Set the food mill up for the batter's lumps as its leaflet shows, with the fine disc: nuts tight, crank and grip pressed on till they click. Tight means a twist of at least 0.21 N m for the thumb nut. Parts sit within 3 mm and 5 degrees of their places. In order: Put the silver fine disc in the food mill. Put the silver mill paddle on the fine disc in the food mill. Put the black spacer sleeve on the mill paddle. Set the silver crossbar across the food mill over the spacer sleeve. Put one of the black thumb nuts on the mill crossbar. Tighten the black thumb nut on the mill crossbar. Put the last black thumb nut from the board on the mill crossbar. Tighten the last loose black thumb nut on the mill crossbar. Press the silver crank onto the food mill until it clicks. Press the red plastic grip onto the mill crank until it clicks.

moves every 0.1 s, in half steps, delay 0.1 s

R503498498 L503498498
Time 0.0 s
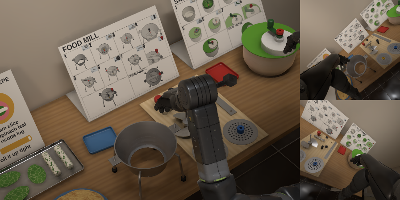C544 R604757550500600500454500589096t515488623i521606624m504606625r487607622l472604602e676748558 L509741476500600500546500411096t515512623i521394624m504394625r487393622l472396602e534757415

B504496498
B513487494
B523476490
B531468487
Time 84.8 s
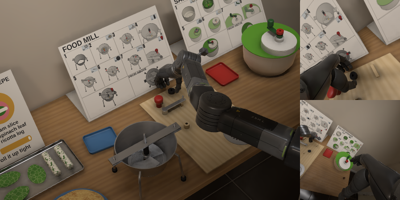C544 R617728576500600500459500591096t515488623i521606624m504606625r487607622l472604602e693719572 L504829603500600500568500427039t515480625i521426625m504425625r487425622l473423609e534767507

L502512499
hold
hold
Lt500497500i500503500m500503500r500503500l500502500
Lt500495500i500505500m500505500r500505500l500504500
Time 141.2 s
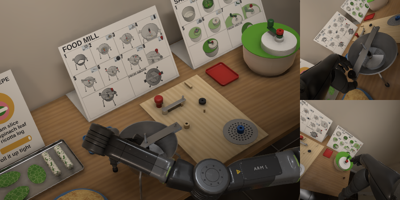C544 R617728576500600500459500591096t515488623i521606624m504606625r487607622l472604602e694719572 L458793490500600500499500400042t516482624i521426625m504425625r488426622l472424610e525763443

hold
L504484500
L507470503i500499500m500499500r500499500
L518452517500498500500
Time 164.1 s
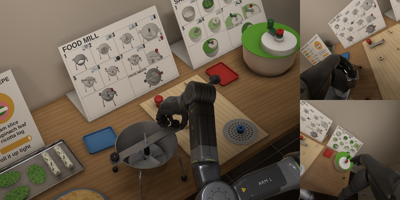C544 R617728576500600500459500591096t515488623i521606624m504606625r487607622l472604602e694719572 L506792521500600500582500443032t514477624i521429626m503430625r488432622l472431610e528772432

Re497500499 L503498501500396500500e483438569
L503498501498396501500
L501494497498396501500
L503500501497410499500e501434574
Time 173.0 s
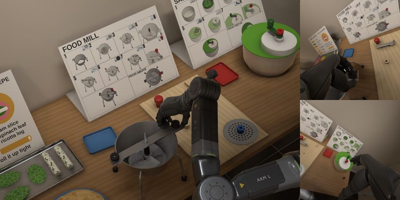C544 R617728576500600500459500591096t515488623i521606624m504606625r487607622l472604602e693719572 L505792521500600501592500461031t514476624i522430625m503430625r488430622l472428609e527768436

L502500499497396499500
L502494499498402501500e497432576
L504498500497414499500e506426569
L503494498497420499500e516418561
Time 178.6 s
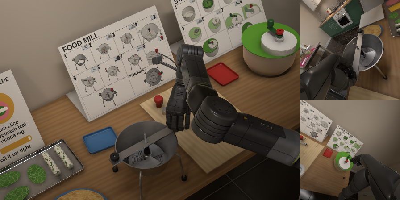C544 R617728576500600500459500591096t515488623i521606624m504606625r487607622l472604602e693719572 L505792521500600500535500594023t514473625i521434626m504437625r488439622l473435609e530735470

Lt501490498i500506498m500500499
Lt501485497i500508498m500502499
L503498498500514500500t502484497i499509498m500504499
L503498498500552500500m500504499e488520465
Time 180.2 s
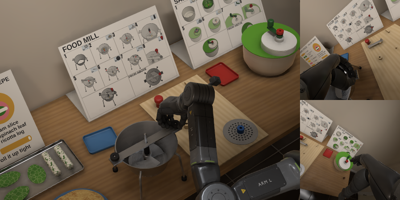C544 R617728576500600500459500591096t515488623i521606624m504606625r487607622l472604602e693719572 L505792521500600499566500425020t515471624i521434626m504437625r488442622l473440609e529774431

L503498498501602497500
L503498501499604498500
L503498501500590500500t500492498i500507498m500503499
L504498500503554501500t500498500i500502500m500501500
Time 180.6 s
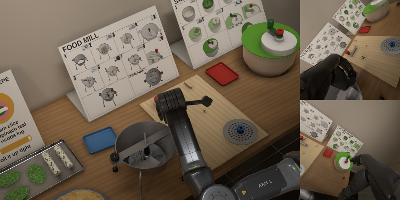C544 R617728576500600500459500591096t515488623i521606624m504606625r487607622l472604602e694719572 L505792521500600499496499400020t514471624i521434626m504436625r488442622l473440609e529773432

L504498500500508500500t500501500i500499500m500499500r500499500l500499500
L503498498498456501500i500498500m500498500r500498500l500498500
L503498498498418501500t500501500i500497500m500497500r500497500l500497500
L503498498500402500500t501502500i500497500m500497500r500497500l500497500
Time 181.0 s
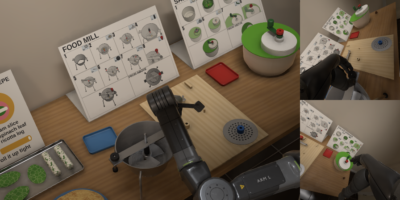C544 R617728576500600500459500591096t515488623i521606624m504606625r487607622l472604602e694719572 L505792521500600499487499401024t514473625i521433626m504435625r488442622l473439609e528772432

L503496498501400502500t501504500i500495500m500495500r500492500l500492500
L503496501501400502500i500497500r500491500l500491500
L503496501500400500500i500499499m500498500r500491500l500492500
L501496502500398500500i500501499
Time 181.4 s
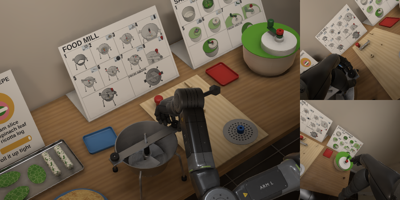C544 R617728576500600500459500591096t515488623i521606624m504606625r487607622l472604602e693719572 L506792521500600499556500417032t515476625i521428626m504430625r488434622l472431609e529774429

L501498502501400502500
Re497500499 L504498502500402500500e481446561
L503498501500400500500
L502494499498400501500
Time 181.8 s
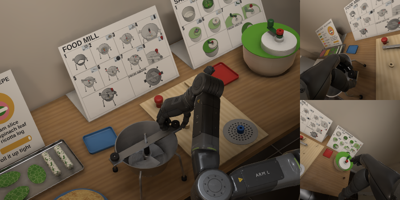C544 R617728576500600500459500591096t515488623i521606624m504606625r487607622l472604602e693719572 L506793521501600500597500477032t515477625i521429625m504430625r488429622l472427609e526765439

L504498500497402499500e495436580
L503498501499408498500e507420573
L502496499498414501500e518410564
L502494496498410501500e523416565
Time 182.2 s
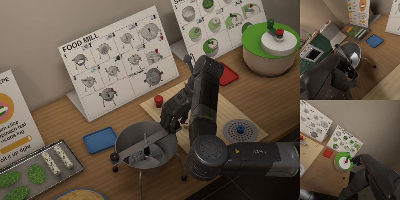C544 R617728576500600500459500591096t515488623i521606624m504606625r487607622l472604602e693719572 L506793522500600501588499547032t515477625i521429625m504430625r488429622l472427609e525751455

L503494498500406500500t500497500i500501500m500502500r500503500l500502500e527428568
L502496499500428500500t500494500i500504500m500505500r500506500l500505500e520454553
L500496500500458500500m500505500
L502496499500480500500t500495500i500504500m500505500r500506500l500505500
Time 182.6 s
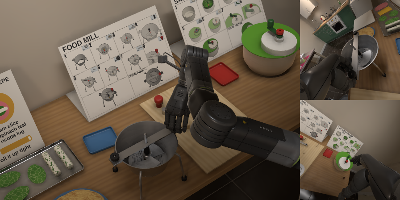C544 R617728576500600500459500591096t515488623i521606624m504606625r487607622l472604602e693719572 L506792521500600500544500590028t515474625i521431625m504432625r488432622l472429609e530736468

L502500496500490500500t501500500i500504500m500505500r500506500l500505500e504494507
Li500504500m500505500r500506500l500505500e504494502
Li500499500m500505500r500506500l500505500
Lt500495499i500501500m500500499r500502500l500504500
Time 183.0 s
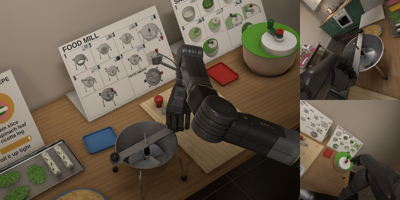C544 R617728576500600500459500591096t515488623i521606624m504606625r487607622l472604602e693719572 L505792521500600500534500594023t515474625i521435625m504438626r488439622l472436609e530735470

Lt501489498i499504499m500501499
L503498501500502500500
L502498499500534500500t501492498i500503499e492514479
L503498498500574500500t501491498i500504499m500503499e481538449
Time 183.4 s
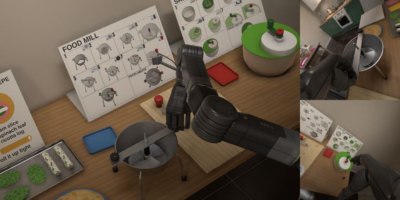C544 R617728576500600500459500591096t515488623i521606624m504606625r487607622l472604602e693719572 L505792521500600500535500594021t515472625i521435626m504437625r488441622l472440609e530735470

L503498498500594500500t500491498i500505499e475560431
L502498499500600500500t499490497i500507498
L502498499500600500500t499488497m501504498e484576419
L504498500501600502500t499487496i500507498
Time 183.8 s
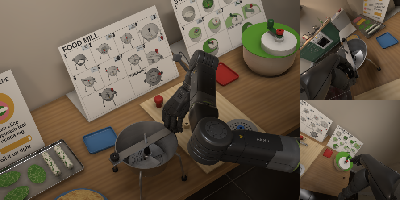C544 R617728576500600500459500591096t515488623i521606624m504606625r487607622l472604602e693719572 L505793521500600500583500555021t516472625i521435625m504438625r488441622l472440609e526745457

L502498499501598502500e497586422
L502496499500600500500i499507498
L503496498500600500500
L503496498500600500500
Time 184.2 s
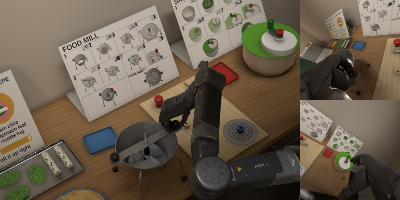C544 R617728576500600500459500591096t515488623i521606624m504606625r487607622l472604602e693719572 L505793521500600500599500484020t515471624i522435625m504437625r488441622l472440609e526763441

L502498499500602500500
L503498501500600500500
L504496500502600499500
L503496498501600497500
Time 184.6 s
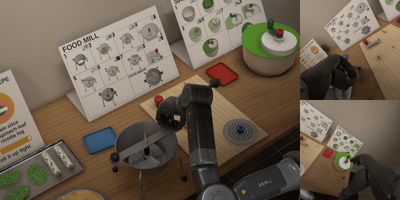C544 R617728576500600500459500591096t515488623i521606624m504606625r487607622l472604602e693719572 L505793521499600499562500421020t515471624i521434625m504437625r488441622l472440609e529774431

L503498501501602497500
L503496501500598500500t500490498
L504496500502568499500t500496499i500503499m500502499
Lt500501500i500499500m500499500
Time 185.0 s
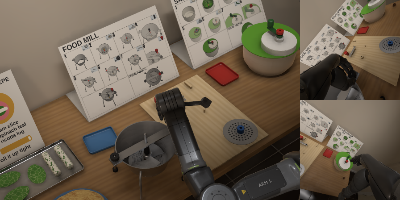C544 R617728576500600500459500591096t515488623i521606624m504606625r487607622l472604602e693719572 L505793521500600500493500400020t515471624i521434625m504437625r488441622l472440609e528773432

L504496500500472500500i500498500r500499500l500499500
L503498498498422501500t500501500i500498500m500498500r500497500l500497500
L503498498500398500500t500501500i500497500m500497500r500496500l500496500
L504496500500392500500t500504500i500496500m500496500r500495500l500495500
